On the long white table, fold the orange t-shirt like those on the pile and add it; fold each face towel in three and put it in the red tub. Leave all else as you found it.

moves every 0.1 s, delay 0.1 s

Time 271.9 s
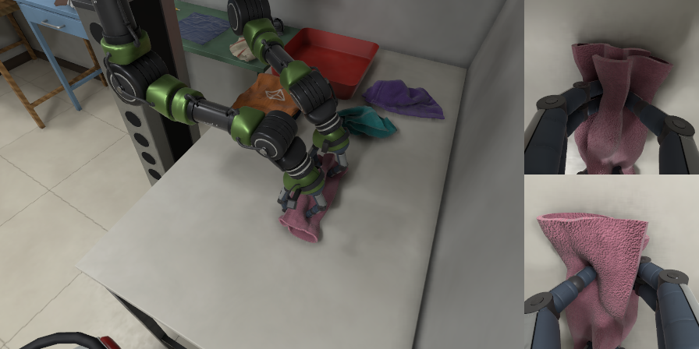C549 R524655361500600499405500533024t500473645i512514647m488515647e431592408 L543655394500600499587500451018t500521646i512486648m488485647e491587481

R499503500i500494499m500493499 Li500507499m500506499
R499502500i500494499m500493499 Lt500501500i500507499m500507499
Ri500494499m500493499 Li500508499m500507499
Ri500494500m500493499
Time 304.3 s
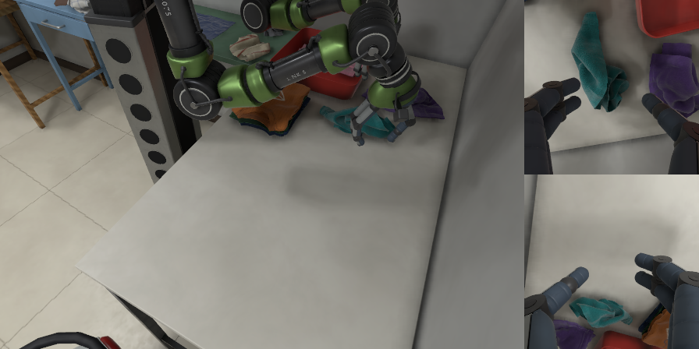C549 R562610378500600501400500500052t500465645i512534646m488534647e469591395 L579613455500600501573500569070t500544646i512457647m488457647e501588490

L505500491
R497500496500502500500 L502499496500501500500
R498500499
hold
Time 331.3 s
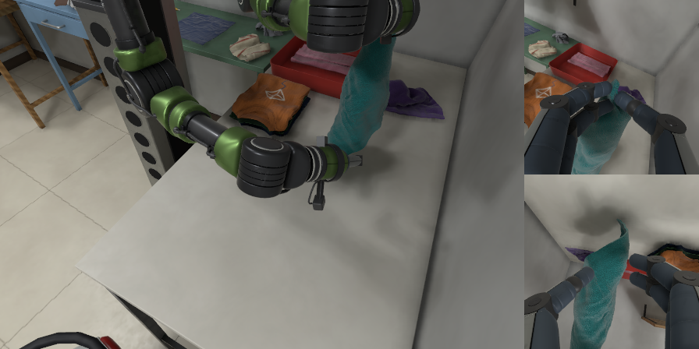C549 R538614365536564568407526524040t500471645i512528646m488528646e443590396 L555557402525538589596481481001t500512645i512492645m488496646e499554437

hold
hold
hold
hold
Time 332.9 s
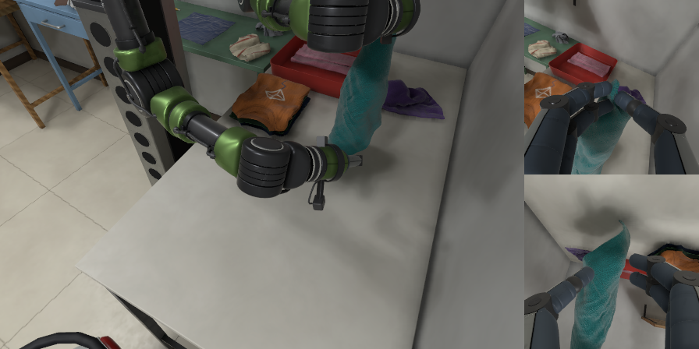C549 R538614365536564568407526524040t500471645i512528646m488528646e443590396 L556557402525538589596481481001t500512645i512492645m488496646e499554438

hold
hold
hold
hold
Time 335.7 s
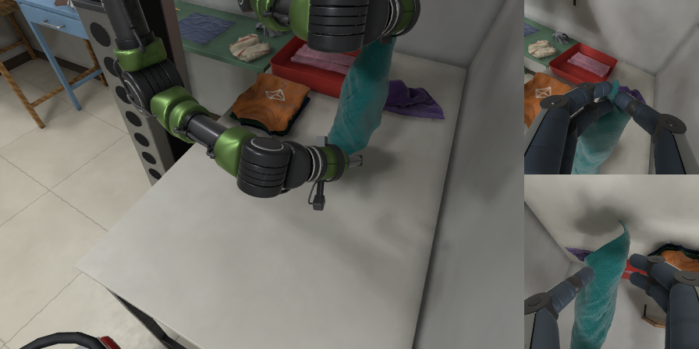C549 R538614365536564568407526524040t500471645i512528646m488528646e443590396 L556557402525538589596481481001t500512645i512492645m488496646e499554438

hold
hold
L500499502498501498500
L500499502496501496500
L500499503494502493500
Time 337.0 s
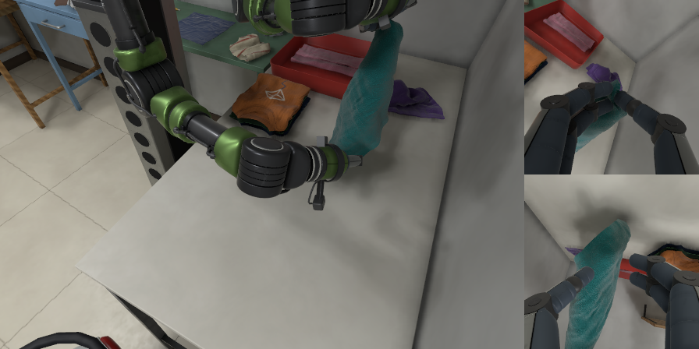C549 R538614365536564568407526524040t500471645i512528646m488528646e443590396 L558557403543551574585450485001t500512645i512492645m488496647e496562444

L503499505482502485500
L503500505481502485500
L503500505481501486500
L503499505481501486500
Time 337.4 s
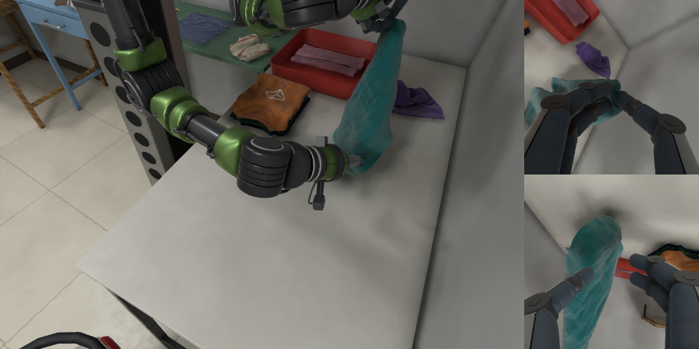C549 R538614365536564568407526524040t500471645i512528646m488528646e443590396 L559557404554557562575434495000t500511645i512493645m488496647e494567448

L503499505480501487500
L504499504480501488500
L504500505480500489500
L504500505480499490500
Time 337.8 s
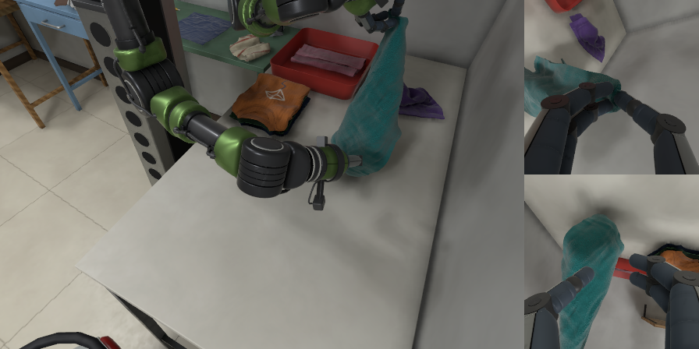C549 R538614365536564568407526524040t500471645i512528646m488528646e443590396 L561557405564561548564424510000t500511645i512493645m488496647e493571452

L503500505479499490500
L503500504478499491500
L504499504478500491500
L504500504477499492500
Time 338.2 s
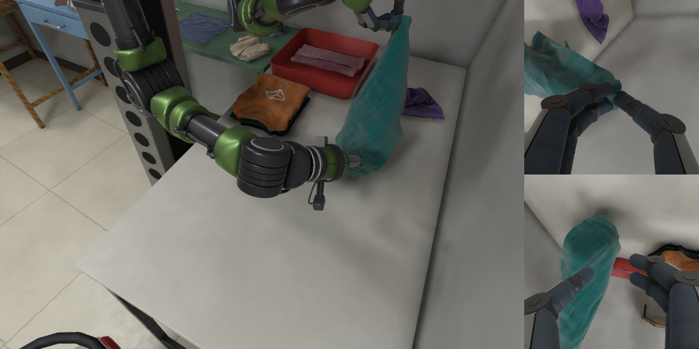C549 R538614365536564568407526524040t500471645i512528646m488528646e443590396 L562558405570563533556422529000t500511645i512493645m488496647e492574456

L504500505477499493500
L504500505476499494500
L505500505476499495500
L505499504476499496500
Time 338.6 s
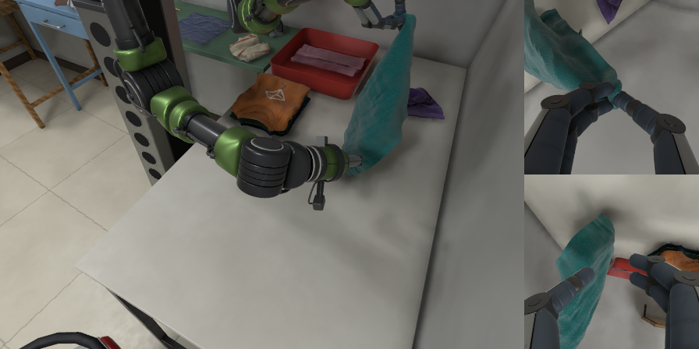C549 R538614365536564568407526524040t500471645i512528646m488528646e443590396 L564558406575564517549428549000t500511645i512493645m488496647e492576460

L504500504476499496500
L504500504476499497500
L504500504475499497500
L505500504475499498500
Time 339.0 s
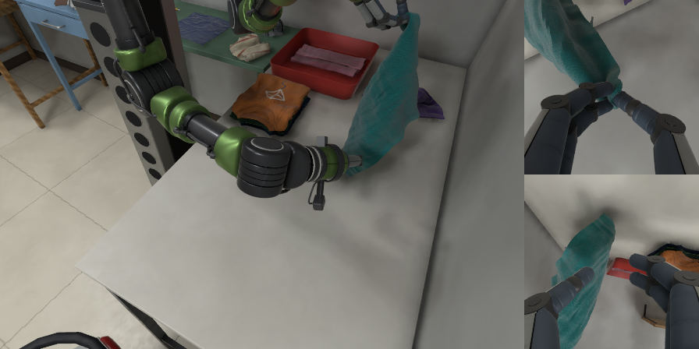C549 R538614365536564568407526524040t500471645i512528646m488528646e443590396 L566558406578563501546443568000t500511645i512493645m488496647e492579463

L505500504475499499500
L504500504476498500500
L504500504476498501500
L504500504476498501500
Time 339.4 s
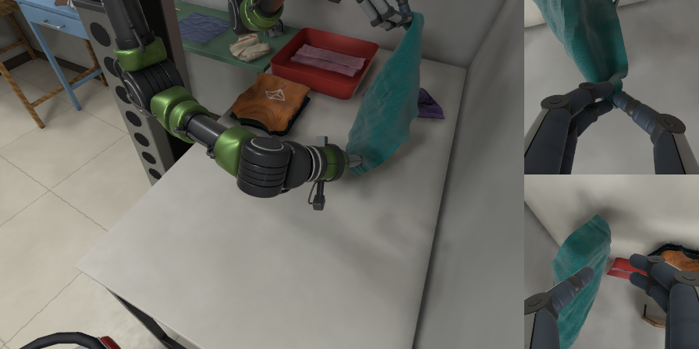C549 R538614365536564568407526524040t500471645i512528646m488528646e443590396 L567558407579560485544463582000t500511645i512493645m488495647e492581467

L504500504476498502500
L504500504476498503500
L504500504477498504500
L504500503477498504500
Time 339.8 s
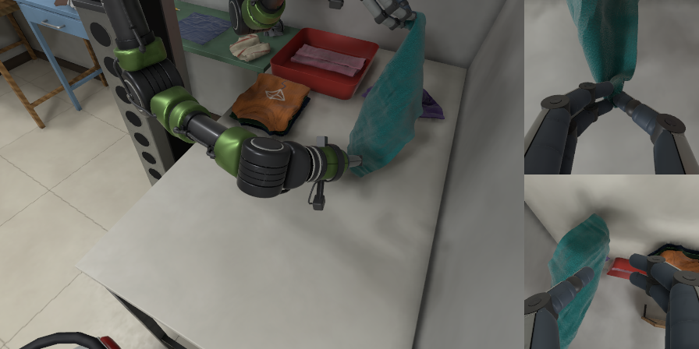C549 R538614365536564568407526524040t500471645i512528646m488528646e443590396 L569558407578556471543487589000t500510645i512493645m488495647e493582471

L504500503477498505500
L504501503476499506500
L504501504476499507500
L504500504476499507500
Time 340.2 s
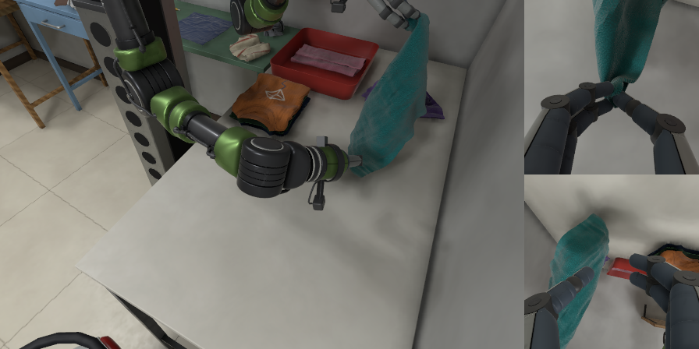C549 R538614365536564568407526524040t500471645i512528646m488528646e443590396 L570559407575551458541513590000t500510645i512493645m488495647e493584474

L503500504477499507500
L502500503483499506500
hold
hold
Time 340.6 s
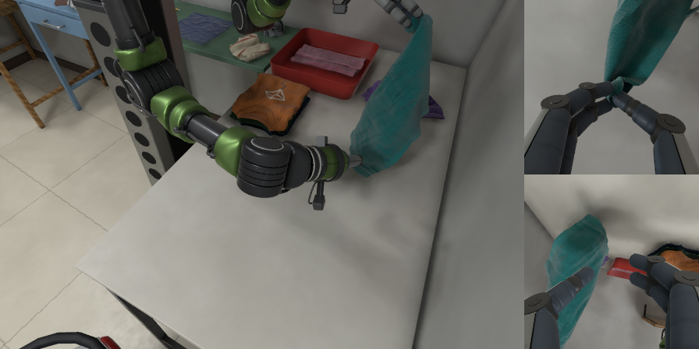C549 R538614365536564568407526524040t500471645i512528646m488528646e443590396 L571559408573545448538537585000t500510645i512493645m488495647e494585478

hold
hold
hold
hold
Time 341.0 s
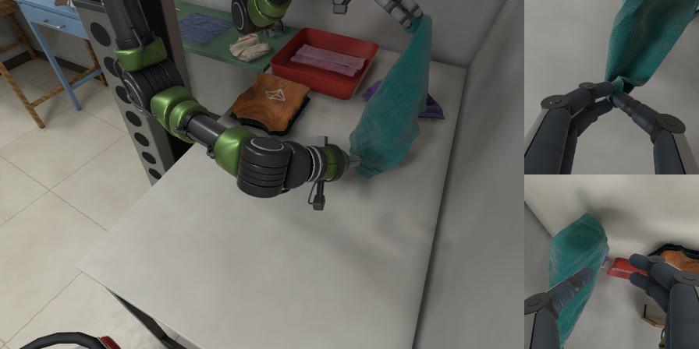C549 R538614365536564568407526524040t500471645i512528646m488528646e443590396 L571559408572545447538538584000t500510645i512493645m488495647e494585478

L500499502499500500500
L501499502493500502500
L502500502486500505500
L503500503480499508500
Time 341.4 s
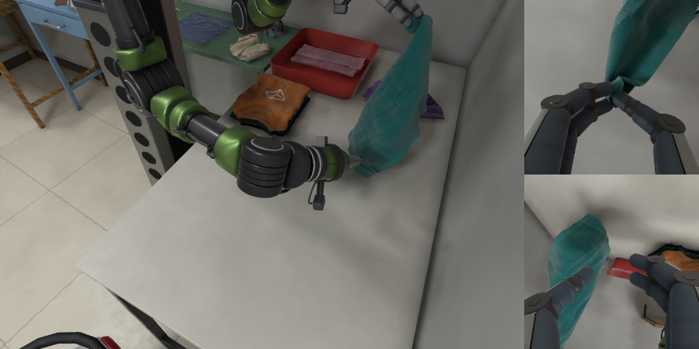C549 R538614365536564568407526524040t500471645i512528646m488528646e443590396 L572559408572544446537542583000t500510645i512493645m488495647e494585479

L503501503478499510500
L503500503478498511500
L502500502479498511500
L502500502481497512500
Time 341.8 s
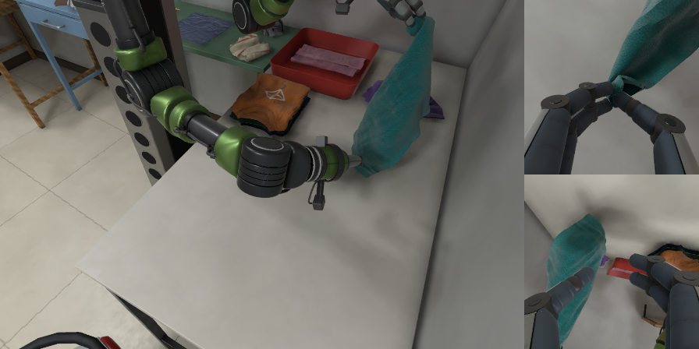C549 R538614365536564568407526524040t500471645i512528646m488528646e443590396 L573559408568537437531564571000t500510645i512493645m488495647e495586482

L502500502482497512500
L502500501482496513500
L501500501483496513500
L501499501483495514500
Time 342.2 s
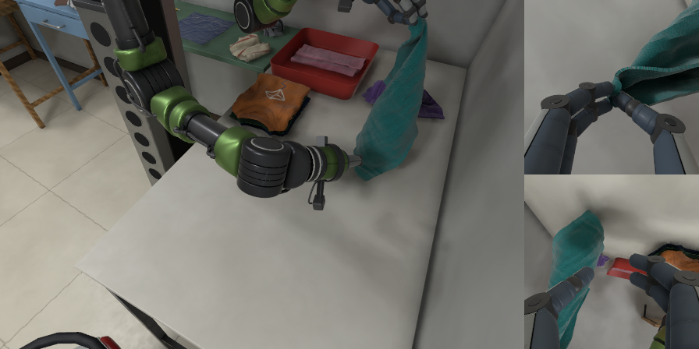C549 R538614365536564568407526524040t500471645i512528646m488528646e443590396 L574559408566533432518580557000t500510645i512493645m488495647e496587485

L501499501483495514500
L501499501482495515500
L501500501482494516500
L501500501482494516500
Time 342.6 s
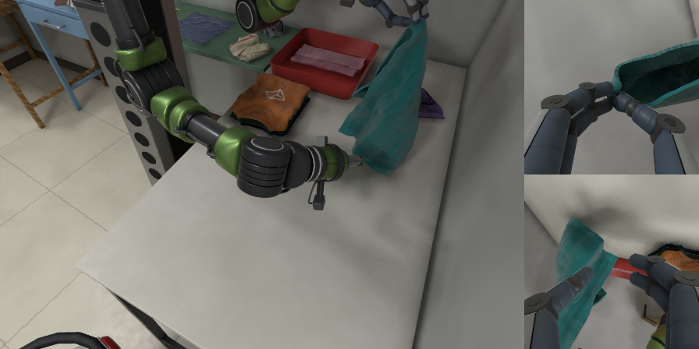C549 R538614365536564568407526524040t500471645i512528646m488528646e443590396 L574559407565530430501592540000t500510645i512493645m488495647e497587486

L501499501483494516500
L500499500483494516500
L500499501483494517500
L500500501484494517500
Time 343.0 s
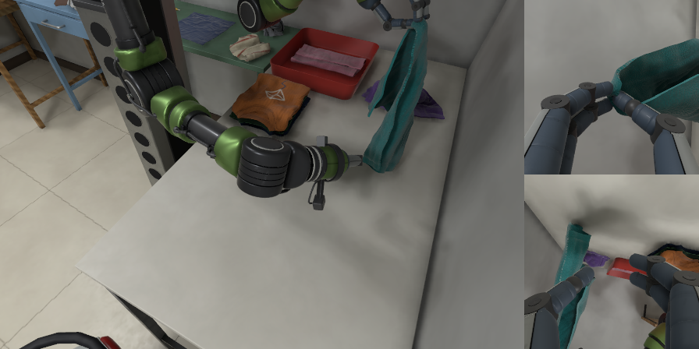C549 R538614365536564568407526524040t500471645i512528646m488528646e443590396 L575559407565528429482596521000t500510645i512493645m488495647e499587487

L499500501485494517500
L499499501486494517500
L498498501487494518500
L498498502488494519500
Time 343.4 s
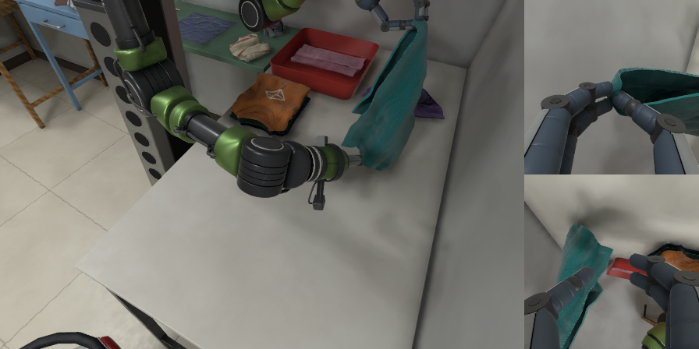C549 R538614365536564568407526524040t500471645i512528646m488528646e443590396 L575559407565528429463593503000t500510645i512493645m488495647e500587489

L497498501489494520500
L496498501490494521500
L496498501491494521500
L495498501491493522500
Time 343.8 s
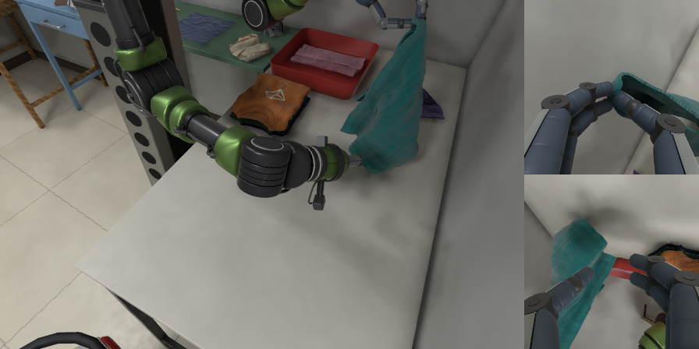C549 R538614365536564568407526524040t500471645i512528646m488528646e443590396 L574559407563534430443582489000t500510645i512494645m488495647e502586489

L496498501492493522500
L496497501492492522500
L496497501493492522500
L495498501494491521500
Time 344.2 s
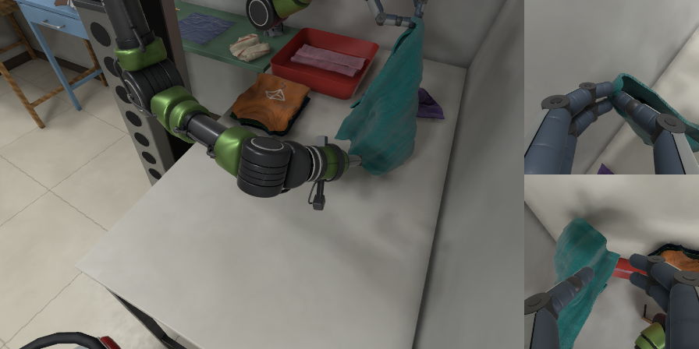C549 R538614365536564568407526524040t500471645i512528646m488528646e443590396 L573559407559543432427564476000t500510645i512494645m488495647e505585488

L495498501495491521500
L494497501496490521500
L494497501497490521500
L494497500498489521500
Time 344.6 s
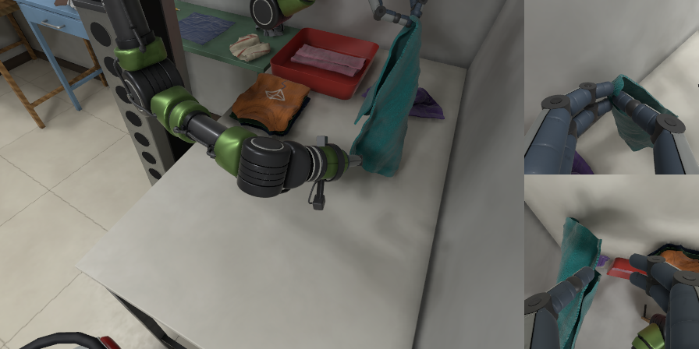C549 R538614365536564568407526524040t500471645i512528646m488528646e443590396 L571558407555553435417543465000t500510645i512494645m488495647e508584486

L494497500499489520500
L494497499500489519500
L494498500501489517500
L494498500502490515500
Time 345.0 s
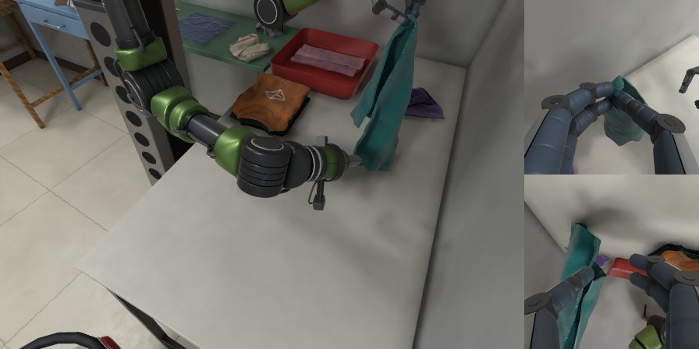C549 R538614365536564568407526524040t500471645i512528646m488528646e443590396 L569558407549564441415524454000t500510645i512494644m488495647e511582484

L495497500502491513500
L496498500502493511500
L497498500501494509500
hold
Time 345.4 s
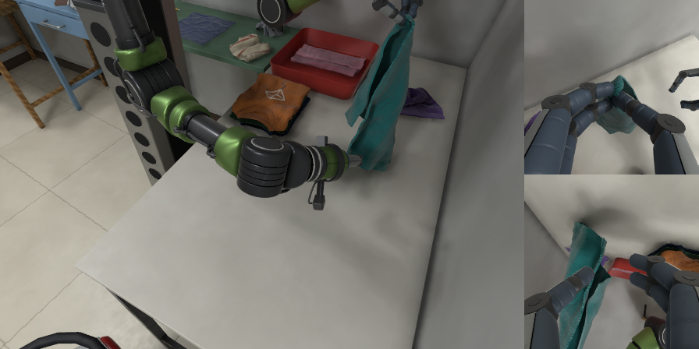C549 R538614365536564568407526524040t500471645i512528646m488528646e443590396 L568558407545572447417512446000t500510645i512494644m488495647e513580481

L498499501
hold
hold
hold
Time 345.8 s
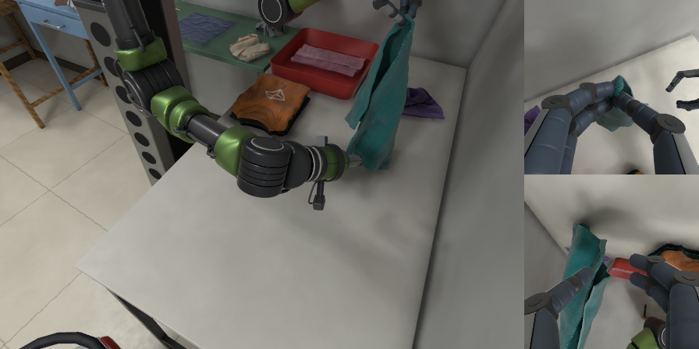C549 R538614365536564568407526524040t500471645i512528646m488528646e443590396 L568558407544574449418510444000t500510645i512494644m488495647e514580481

hold
hold
hold
hold
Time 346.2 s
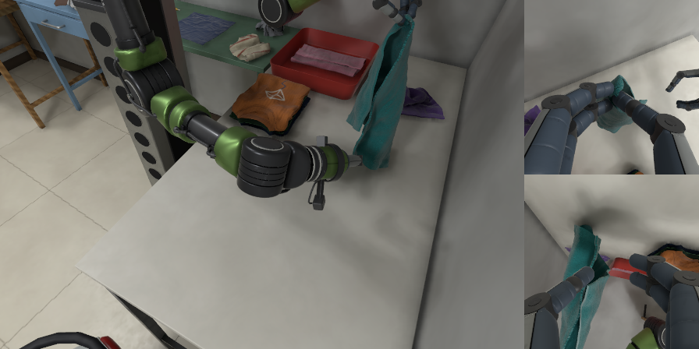C549 R538614365536564568407526524040t500471645i512528646m488528646e443590396 L568558407544574449418510444000t500510645i512494644m488495647e514580481

hold
hold
hold
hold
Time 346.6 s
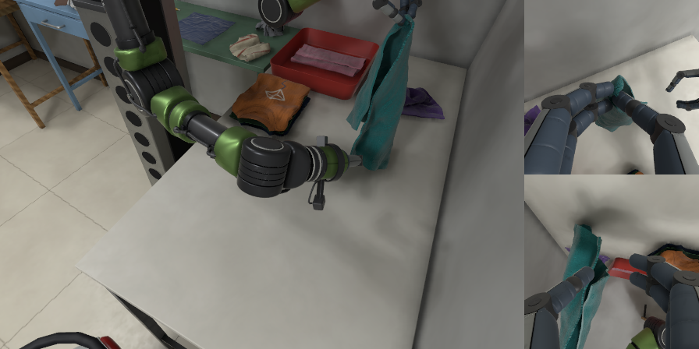C549 R538614365536564568407526524040t500471645i512528646m488528646e443590396 L568558407544574449418510444000t500510645i512494644m488495647e514580481

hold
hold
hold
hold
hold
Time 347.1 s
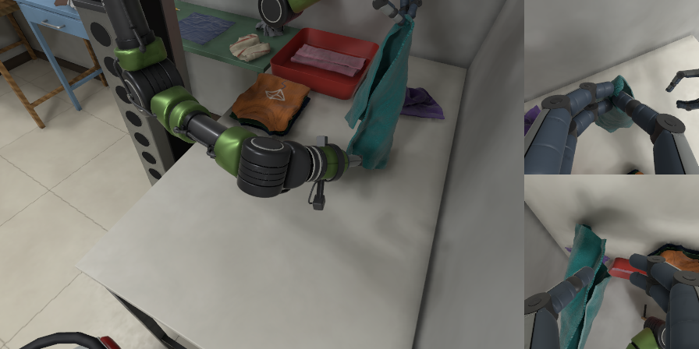C549 R538614365536564568407526524040t500471645i512528646m488528646e443590396 L568558407544574449418510444000t500510645i512494644m488495647e514580481

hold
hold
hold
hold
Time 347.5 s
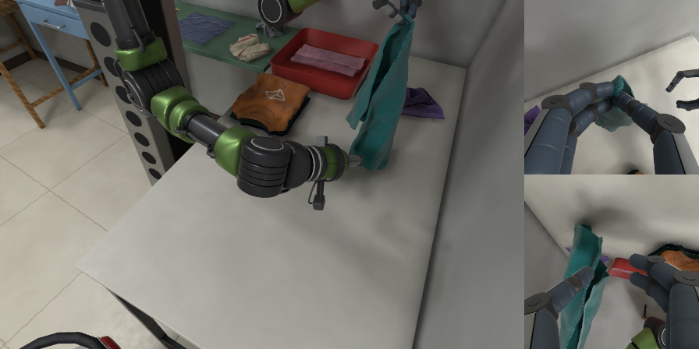C549 R538614365536564568407526524040t500471645i512528646m488528646e443590396 L568558407544574449418510444000t500510645i512494644m488495647e514580481

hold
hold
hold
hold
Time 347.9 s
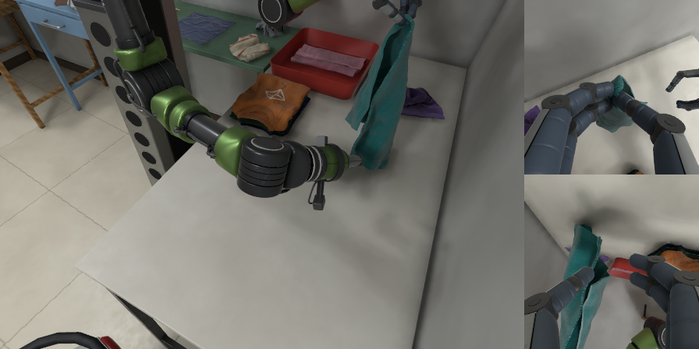C549 R538614365536564568407526524040t500471645i512528646m488528646e443590396 L568558407544574449418510444000t500510645i512494644m488495647e514580481

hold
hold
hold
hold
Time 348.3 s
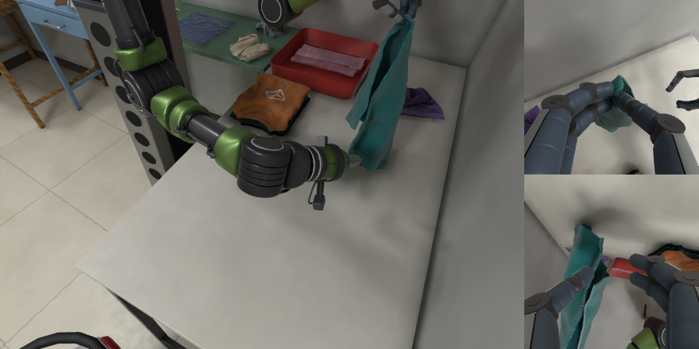C549 R538614365536564568407526524040t500471645i512528646m488528646e443590396 L568558407544574449418510444000t500510645i512494644m488495647e514580481

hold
R501497503t500502500i500498500m500498500
R503495506i500499500m500499500
R506492510t500506498i500495499m500496499
R508490513t500501500i500499500m500499500
R510489516t500506498i500496499m500496499
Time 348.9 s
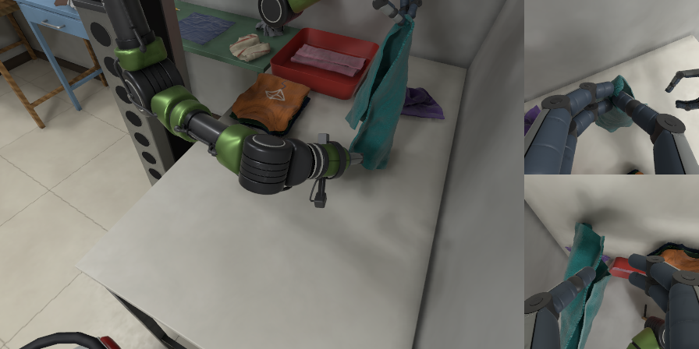C549 R539613366536564568407526524036t500473645i512527646m488526646e443590396 L568558407544574449418510444000t500510645i512494644m488495647e514580481

R511488518t500500501i500499501m500498501
R512488520t500503500i500498500m500498500
R512489521t500498502i500500501m500500501
R512491522
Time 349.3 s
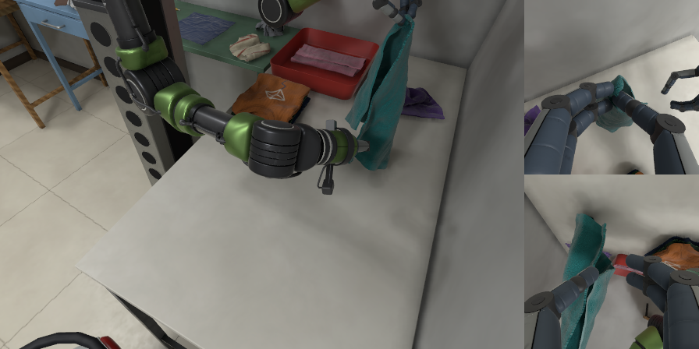C549 R542610372536564568407526524031t500476645i512524646m488524646e444590397 L568558407544574449418510444000t500510645i512494644m488495647e514580481

R512493521t500498500
R511495522
R511496522
R510498523500499500500
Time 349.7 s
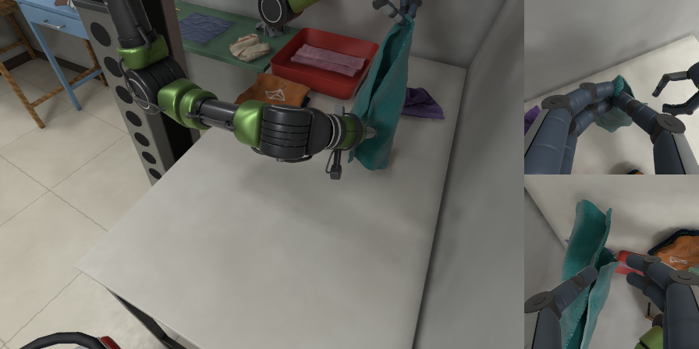C549 R546607378536564568407526524032t500475645i512524647m488524647e444591399 L568558407544574449418510444000t500510645i512494644m488495647e514580481

R510499522
R509500521499499499500
R508500519
R506501516
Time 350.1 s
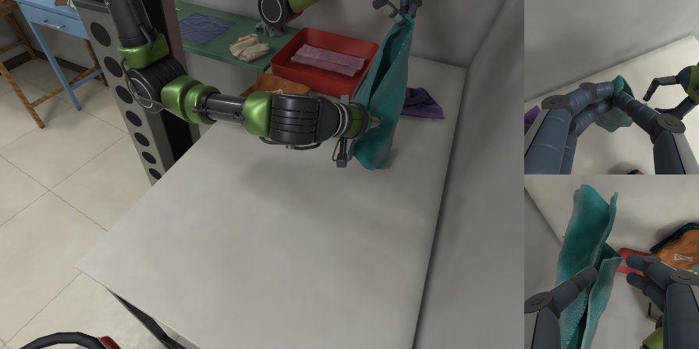C549 R550607385535564568406526523032t500475645i512524647m488524647e444591400 L568558407544574449418510444000t500510645i512494644m488495647e514580481

R505500513
R502500509
hold
hold
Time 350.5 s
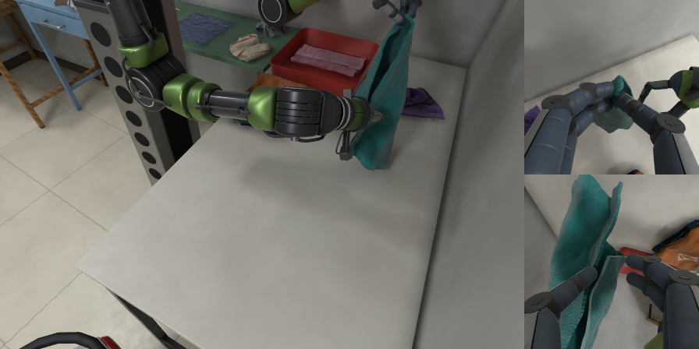C549 R552607390535565568406527523032t500475645i512524647m488524647e443591402 L568558407544574449418510444000t500510645i512494644m488495647e514580481

hold
hold
hold
hold
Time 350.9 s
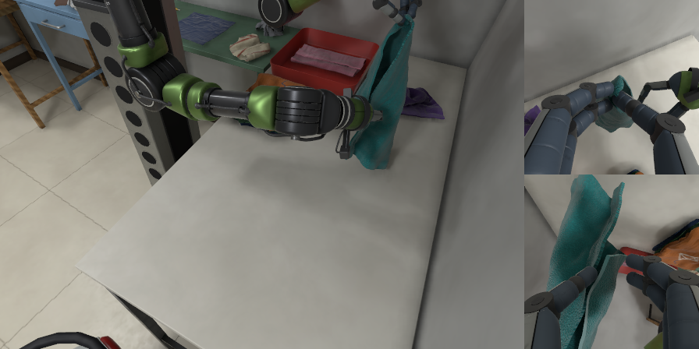C549 R552607390535565568407527523032t500475645i512524647m488524647e443591402 L568558407544574449418510444000t500510645i512494644m488495647e514580481

hold
hold
hold
hold
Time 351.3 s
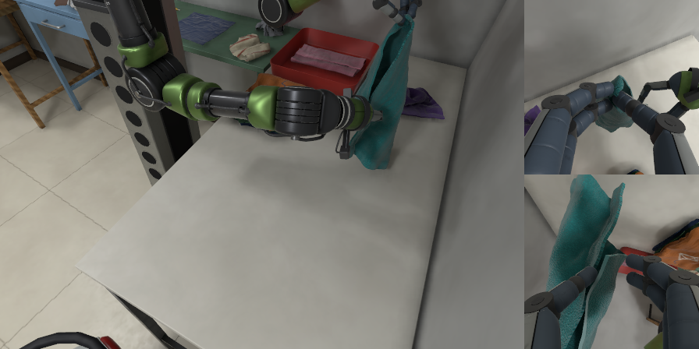C549 R552607390535565568407527523032t500475645i512524647m488524647e443591402 L568558407544574449418510444000t500510645i512494644m488495647e514580481

hold
Rt500504501i500494500m500495500
hold
Rm500495500
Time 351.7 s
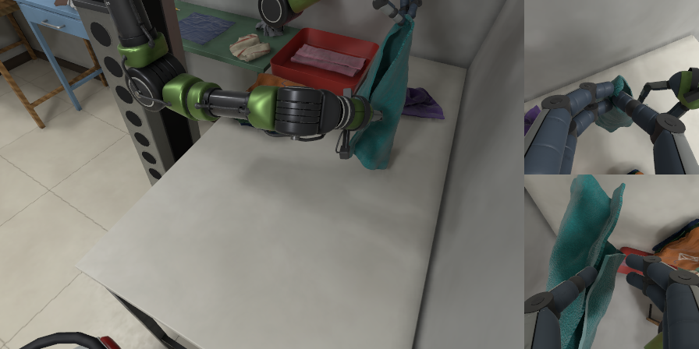C549 R552607390535565568407527523031t500475645i512523647m488524647e443591402 L568558407544574449418510444000t500510645i512494644m488495647e514580481

Rt500506500i500494500m500495500
Rt500506500i500494500m500495500
Rt500506500i500494500m500495500
Rt500506500i500494500m500495500
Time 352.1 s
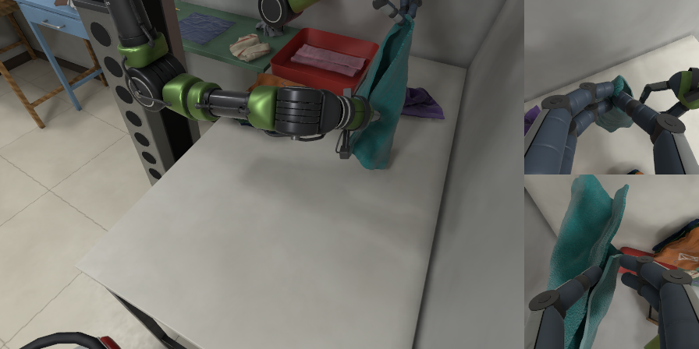C549 R552607390535565568407527523018t500482646i512516647m488517647e443591402 L568558407544574449418510444000t500510645i512494644m488495647e514580481

Rt500506500i500494500m500495500
Rt500506500i500494500m500495500
Rt500506500i500494500m500494500
Rt500506500i500494500m500494500
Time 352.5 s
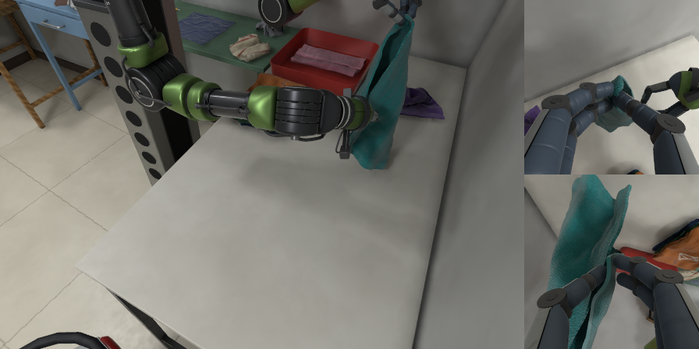C549 R552607390535565568407527523005t500488646i512510647m488512647e443591402 L568558407544574449418510444000t500510645i512494644m488495647e514580481

Rt500506499i500494499m500494499
Rt500508499i500492499m500493499
Rt500503498m500493499
Ri500496498m500492499
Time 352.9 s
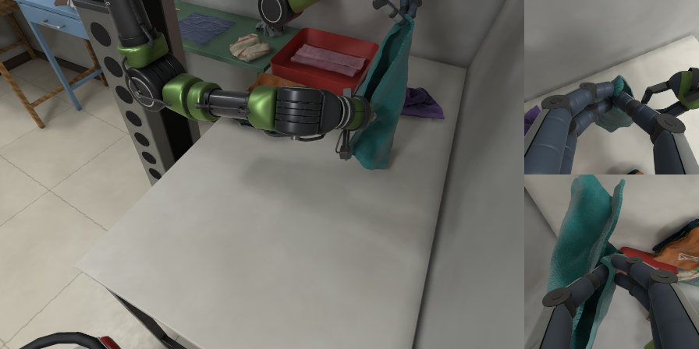C549 R552607390535565568407527523001t500490647i512508648m488509648e443591402 L568558407544574449418510444000t500510645i512494644m488495647e514580481

Rt500508497i500493497m500494498
Rt500514495i500491496m500493496
Rt500518493i500488495m500490495
Ri500487494m500489494
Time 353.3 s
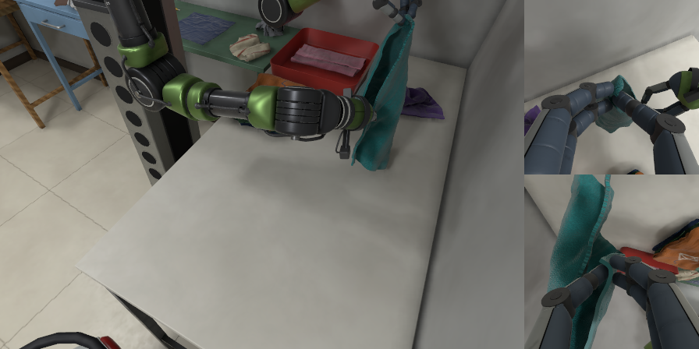C549 R552607390535565568407527523000t500490647i512507648m488507648e443591402 L568558407544574449418510444000t500510645i512494644m488495647e514580481

hold
hold
hold
hold
